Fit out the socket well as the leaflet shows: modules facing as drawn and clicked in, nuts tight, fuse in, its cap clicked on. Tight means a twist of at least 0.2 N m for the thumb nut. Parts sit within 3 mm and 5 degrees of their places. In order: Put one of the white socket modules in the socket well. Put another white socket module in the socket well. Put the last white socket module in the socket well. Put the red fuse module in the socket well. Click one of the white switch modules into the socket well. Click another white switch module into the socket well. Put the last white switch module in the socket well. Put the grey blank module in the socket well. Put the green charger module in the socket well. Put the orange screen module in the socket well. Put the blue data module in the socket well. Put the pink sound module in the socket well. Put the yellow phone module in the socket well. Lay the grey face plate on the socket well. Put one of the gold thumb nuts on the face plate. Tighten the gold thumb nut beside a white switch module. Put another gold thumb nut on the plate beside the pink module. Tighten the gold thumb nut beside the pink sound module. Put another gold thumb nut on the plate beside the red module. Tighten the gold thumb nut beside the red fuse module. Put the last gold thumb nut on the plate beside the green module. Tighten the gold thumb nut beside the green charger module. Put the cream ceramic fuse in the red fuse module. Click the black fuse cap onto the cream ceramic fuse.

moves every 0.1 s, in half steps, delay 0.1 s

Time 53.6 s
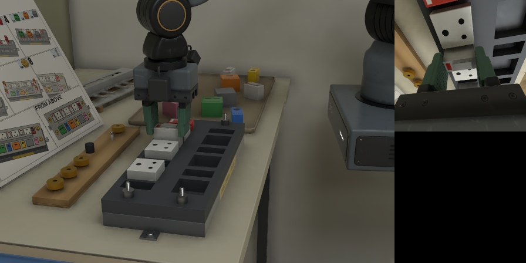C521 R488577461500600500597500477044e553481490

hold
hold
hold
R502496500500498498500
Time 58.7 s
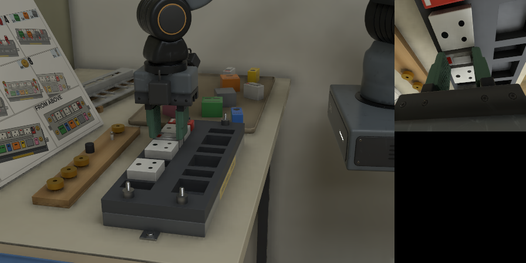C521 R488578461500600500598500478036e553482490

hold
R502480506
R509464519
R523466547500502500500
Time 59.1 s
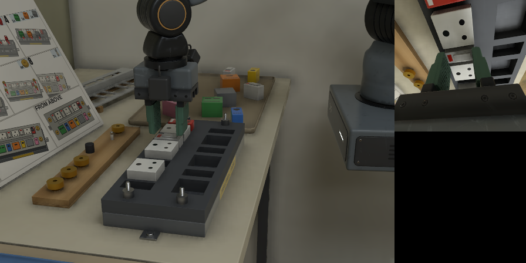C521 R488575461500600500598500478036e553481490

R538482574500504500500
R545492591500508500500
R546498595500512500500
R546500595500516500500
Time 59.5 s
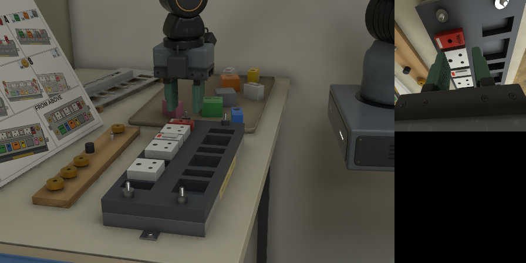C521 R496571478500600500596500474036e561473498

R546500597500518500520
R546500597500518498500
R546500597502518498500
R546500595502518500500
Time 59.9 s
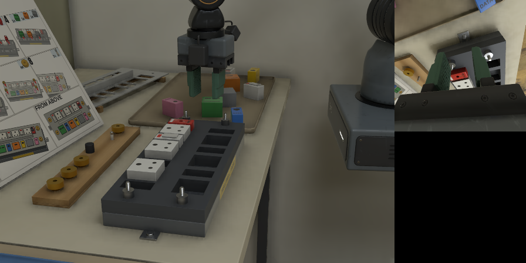C521 R506571499500600499592500461037e569467507

R548500597500520500500
R546500597500520500500
R546502597502518500500
R546502597502518498500
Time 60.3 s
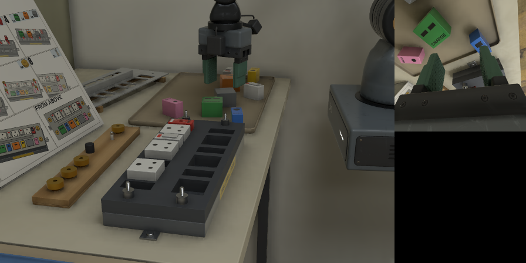C521 R516571520499600499586500448056e577464514

R546500595502518498500
R546500597502518500500
R546500597502516500500
R544506595500514498500
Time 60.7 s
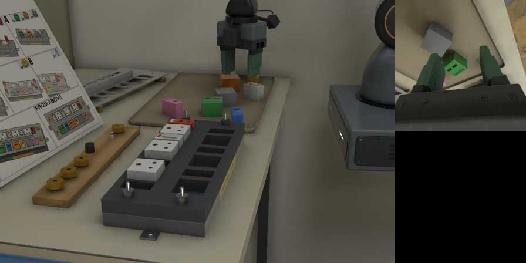C521 R526571540499600500578500438056e583462519

R541512587500510498500
R530526564
R516536537502502500500
R505534516
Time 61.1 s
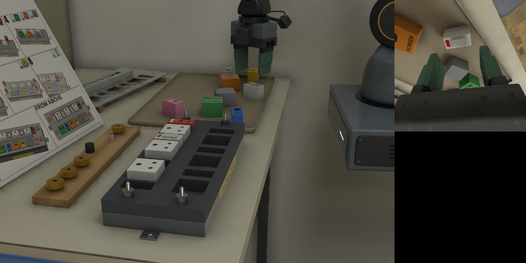C521 R534575556500600499574499433056e583463525

R502524506
R502512502
hold
hold
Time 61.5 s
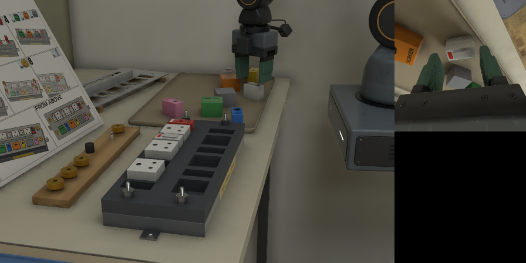C521 R534580558500600500574500433056e579464528

R500514500
R502528500500502500500
R502530500
R500522502
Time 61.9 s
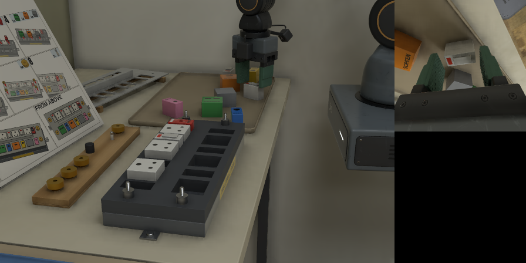C521 R535584558500600500573500432056e577465530

R500512500
hold
hold
R500500500500500500460
R500500500500500500460
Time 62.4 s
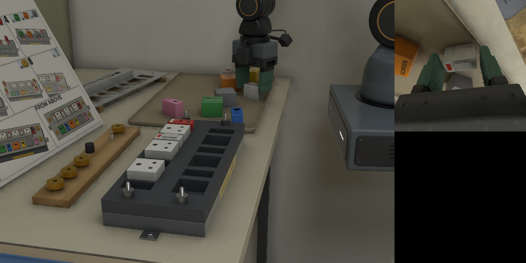C521 R535586558500600500573500432056e575467531

R500500500500500500460
hold
R500500500500500500460
R500500500500500500490
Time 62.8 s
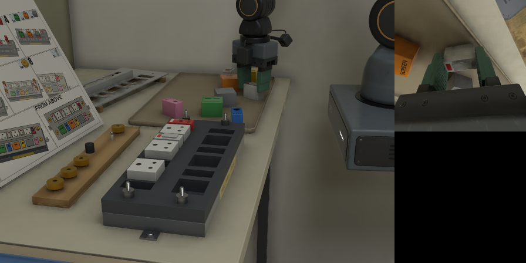C521 R535586558500600500573500432044e575467531

R500500500500500500490
R500500500500500500490
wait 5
R500478500
R498452498
R495426490
R489414475500498500500
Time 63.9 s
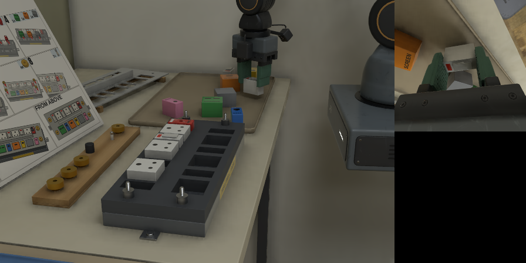C521 R534581558500600500573500432044e579465529

R475434444500496500500
R463466416500492498500
R454490403500490498500
R454498399498488500500
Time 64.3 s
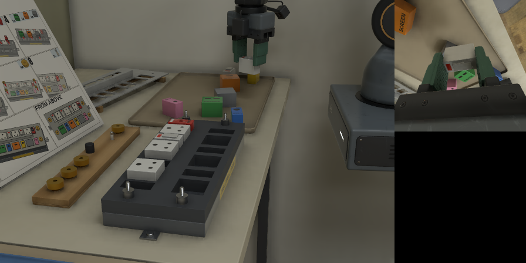C521 R530567546500600501575500434044e587461520

R456502397498486500500
R454502397498484500500
R454502397498484500500
R454502397498484500500
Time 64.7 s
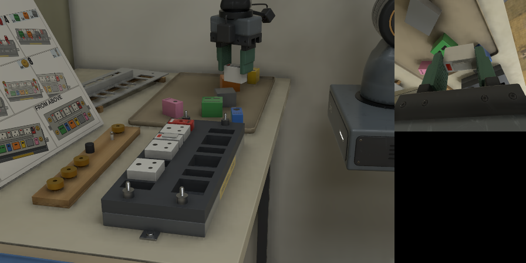C521 R520567525500600501582500442044e583462516

R454502397498484502500
R454502397498484502500
R454502397498484500500
R454502397498484500500
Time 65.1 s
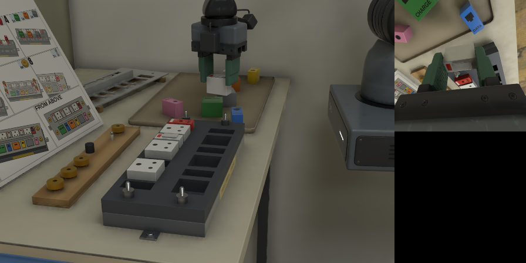C521 R510567503500600501588500453044e576464510

R454502397498484500500
R454502395500484500500
R452502395500484500500
R452502397498486500500
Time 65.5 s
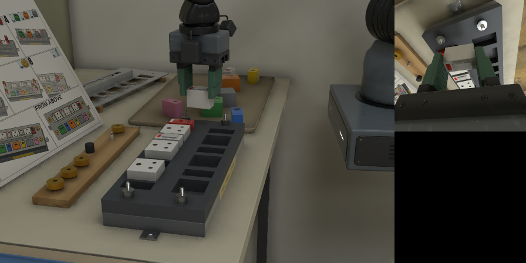C521 R501567481500600501593500464044e567469501

R454502397498486500500
R454502397498486500500
R454504397498488502500
R458508403498492502500
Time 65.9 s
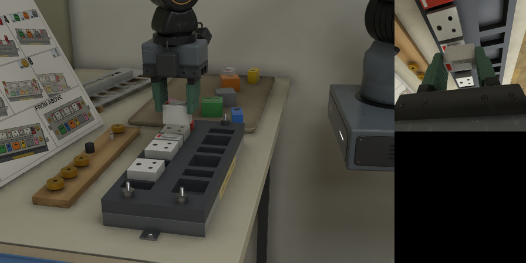C521 R491567458501600500596500474044e558477491

R468518426
R477530453500498500500
R487532477
R497526490
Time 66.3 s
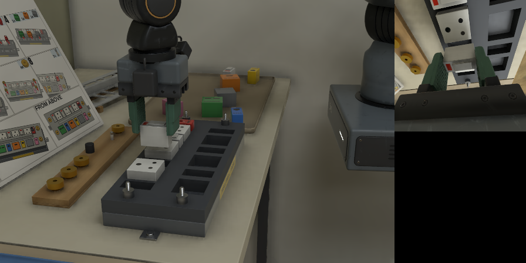C521 R484570442500600500597500478044e551487482

R500514496
R500506500
hold
hold
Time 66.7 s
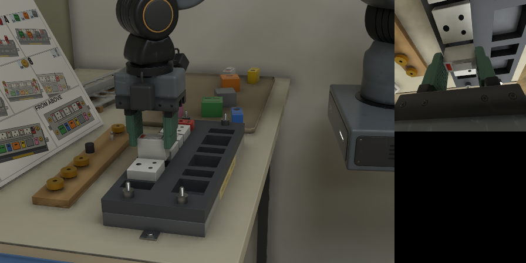C521 R483574441500600500597500478044e550490481

hold
R500504500
R500510502500502500500
R500512502
R500510500
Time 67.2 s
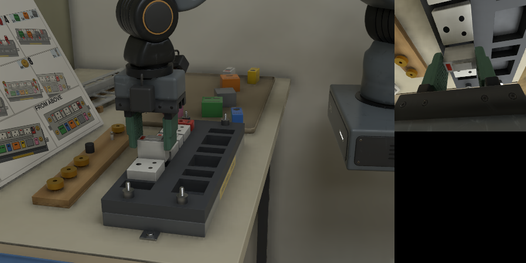C521 R483575441500600500597500477044e550490481

R500508500
R500506500
R500508500
R500510500
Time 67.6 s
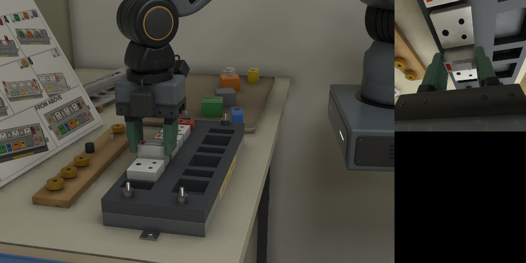C521 R483576441500600500597500477044e549491480

R500512500
hold
hold
hold
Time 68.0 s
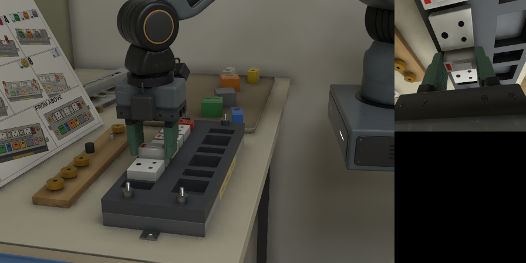C521 R483578441500600500597500477044e549491480

R498500500500500500510
R498500500500500500506
hold
hold
R500498500
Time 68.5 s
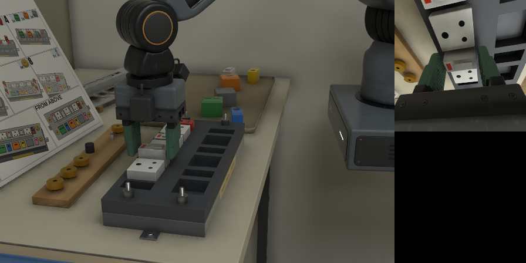C521 R483578441500600500597500477051e549491480

R502490500
R502484500
R500484500
R500488500
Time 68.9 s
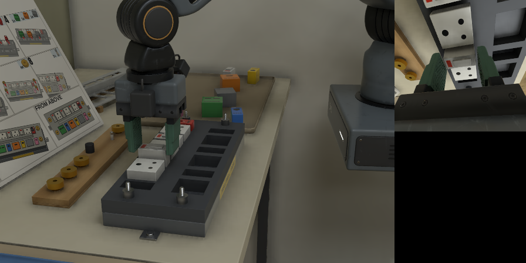C521 R483576441500600500597500477050e549491480

R500494500
R500498500
R500500500500500500486
hold
hold
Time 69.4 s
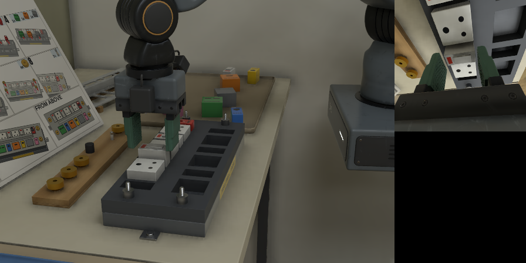C521 R483575441500600500597500477050e550490481

hold
hold
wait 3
R500506500
R500510500
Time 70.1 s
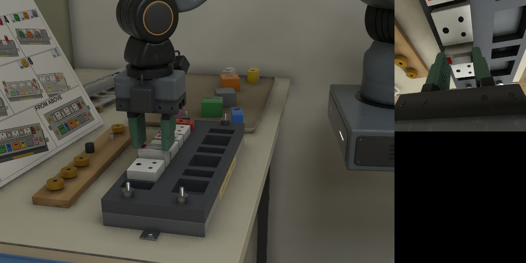C521 R483575441500600500597500477036e550490481

R500514500
R500518500
R500520500
R500518500
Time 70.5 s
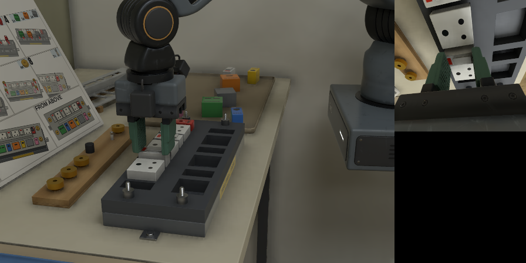C521 R483577441500600500597500477036e549491480

R500522500
R500524500
R500514500
R500504500
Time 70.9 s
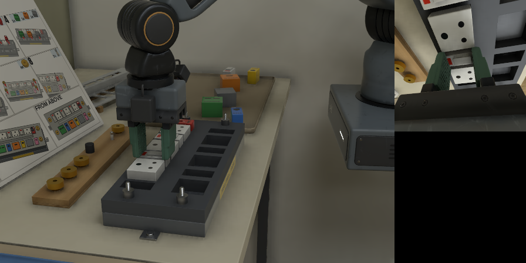C521 R483578441500600500597500477036e549492480

R500498500
R500494500
hold
hold
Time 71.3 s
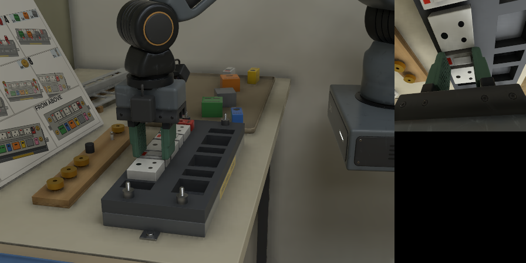C521 R483578441500600500597500477036e549491480

hold
R502480508
R505462522
R515466555500498500500
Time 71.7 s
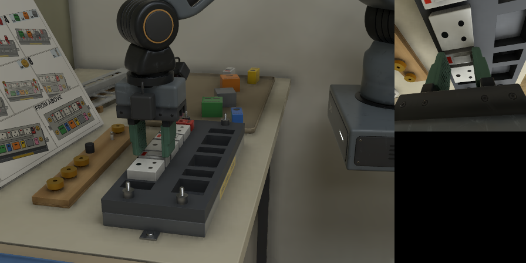C521 R483576442500600500597500477036e549490481

R523482586500494500500
R526494602500488500500
R528498606500482500500
R528500606500476500500
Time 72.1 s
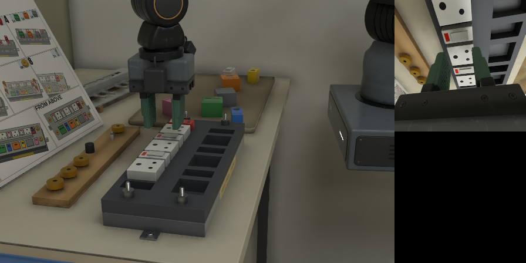C521 R488571458500600500598500482036e555480490

R530500606500470500500
R530500606500466500500
R528500606502464500520
R528500608502464500500
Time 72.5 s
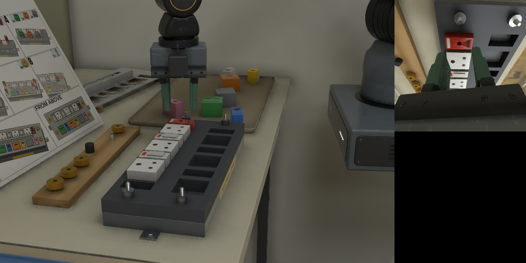C521 R494571481500600499600500503036e560473500

R528500606500464498500
R528500606500464498500
R528500608502464500500
R528500606502464500500
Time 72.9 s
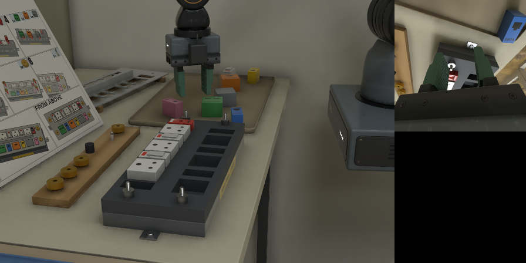C521 R499571504500600499596500529045e565469510

R528498606500464500500
R528500606500464500500
R526500608502464500500
R526500608502464500500
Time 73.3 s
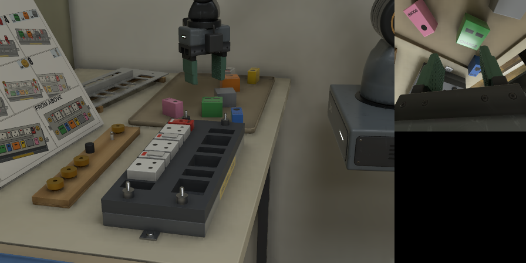C521 R505571527500600499584501554056e570467518

R526500606502464500500
R528500608500464500500
R528500608500464500500
R526500608502464500500
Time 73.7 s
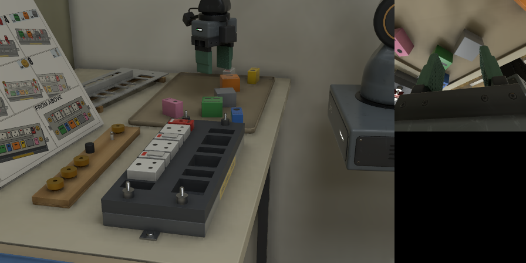C521 R511571550500600499567501575056e571467526

R526500608502464500500
R528500608502468500500
R528502608502474500500
R526506606502480500500
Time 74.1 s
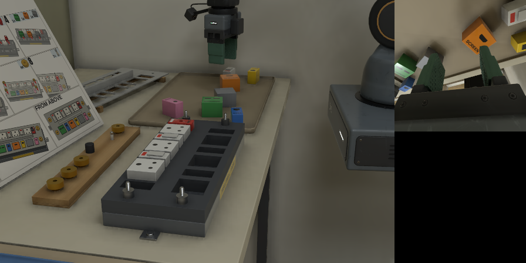C521 R517571573500600499545501589056e572469535

R522512600500486498500
R516524571500492498500
R509536543
R503534518
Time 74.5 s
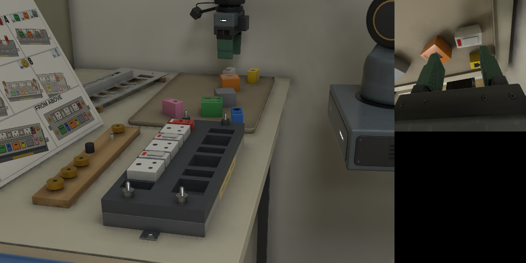C521 R522574593500600499535501594056e570474545

R502526508
R500514502
hold
hold
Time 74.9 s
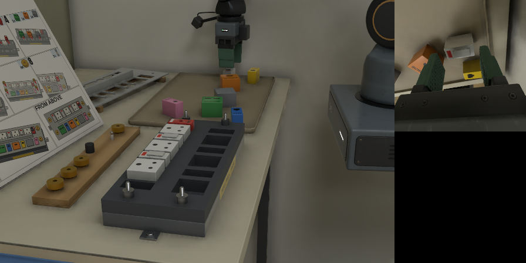C521 R523580595500600499535500594056e568477548

hold
R500512500500498500500
R500526502500494502500
R500528502
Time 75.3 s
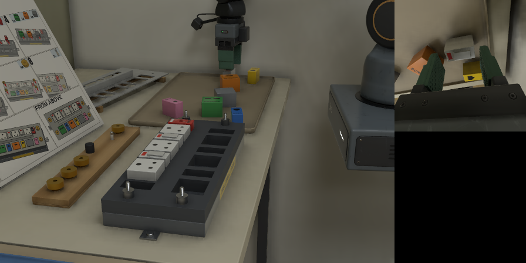C521 R523582595500600500534500594056e568477548

R500522500
R500512498
R500504500
hold
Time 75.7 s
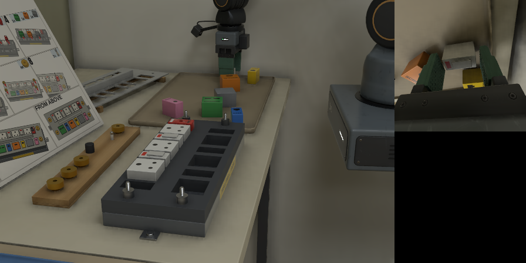C521 R523586595500600500532501595056e567479550

R500500500502500500460
R500500500502500500460
R500500500500500500460
hold
R500500500500500500460
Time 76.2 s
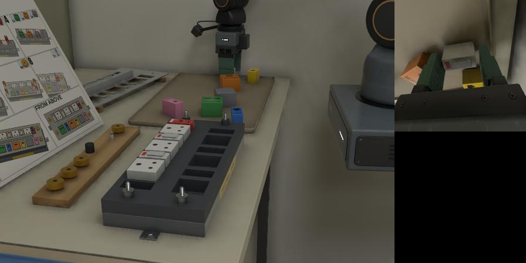C521 R523586595499600500532500595050e567479550

R500500500500500500490
R500500500500500500490
R500500500500500500490
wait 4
R500478500
R500454498
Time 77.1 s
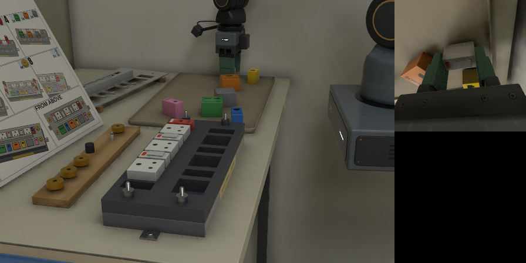C521 R523586595499600500532500595044e567479550

R498426492
R493416478500502498500
R485434447500506498500
R477464414498510500500
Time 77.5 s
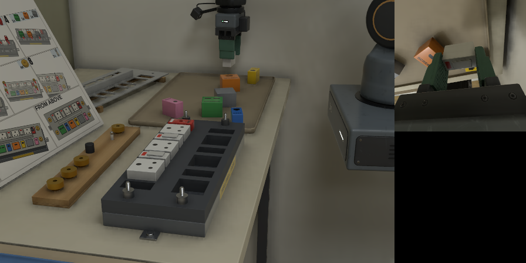C521 R522572593500600501533500594044e571473544

R474488400498514500500
R474496396500518500500
R474500396500524500500
R472500394498528500500
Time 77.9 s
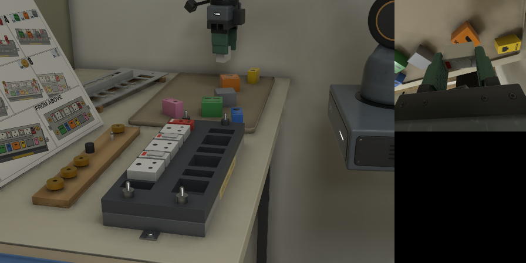C521 R517567573500600501542499591044e574468533

R472502396498530500500
R472502396498530500500
R472500396498530500500
R472500396500530500500
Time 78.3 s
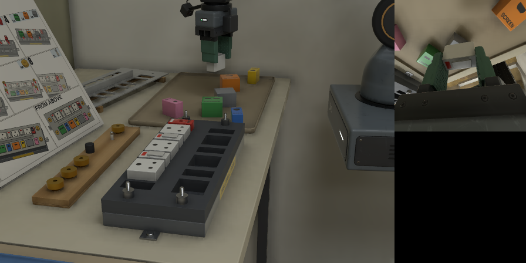C521 R511567551500600501561499579044e574466525

R472502394500530500500
R474502394498532500500
R472500396498532500500
R472500396498530500500
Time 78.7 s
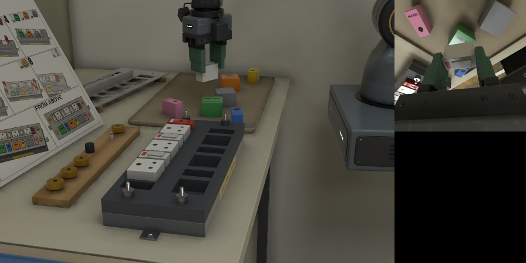C521 R506567528500600501577499563044e572465517

R472502394500530500500
R472502394500532500500
R470502394498532502500
R472502396498530502500
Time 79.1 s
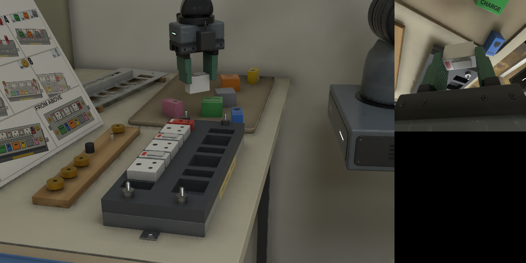C521 R500567505500600501590499544044e568467510

R472502396498530500500
R470500394500530500500
R470500394500532500500
R472502394498532500500
